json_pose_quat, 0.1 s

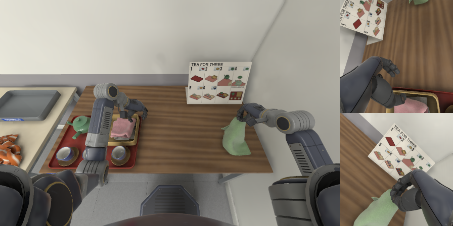R 442 -346 242, 12 1 -99, 99 10 12, 0, tips 16 44 122, 23 51 123, 5 57 124, -10 43 56, -22 42 51. L 481 174 187, -9 17 -98, -50 84 20, 50, tips 15 -15 124, 24 -79 125, 6 -79 125, -10 -40 66, -21 -39 60. Base. Head 0 54. Camera 106 -1 765, 58 0 -81, 0 -100 0
{"right": {"position": [0.442, -0.346, 0.242], "rotation": [0.039, 0.670, 0.740, 0.044], "gripper": 0.000, "thumb": [0.016, 0.044, 0.122], "index": [0.023, 0.051, 0.123], "middle": [0.005, 0.057, 0.124], "ring": [-0.010, 0.043, 0.056], "little": [-0.022, 0.042, 0.051]}, "left": {"position": [0.481, 0.174, 0.187], "rotation": [0.023, 0.264, -0.959, -0.096], "gripper": 0.050, "thumb": [0.015, -0.015, 0.124], "index": [0.024, -0.079, 0.125], "middle": [0.006, -0.079, 0.125], "ring": [-0.010, -0.040, 0.066], "little": [-0.021, -0.039, 0.060]}, "base": [0.000, 0.000, 0.000], "head": [-0.002, 0.951]}

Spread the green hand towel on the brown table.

{"right": {"position": [0.442, -0.346, 0.243], "thumb": [0.018, 0.064, 0.112], "index": [0.021, 0.044, 0.120], "middle": [0.005, 0.044, 0.118], "ring": [-0.011, 0.043, 0.057], "little": [-0.021, 0.041, 0.052]}, "left": {"middle": [0.006, -0.080, 0.125], "little": [-0.020, -0.039, 0.059]}}
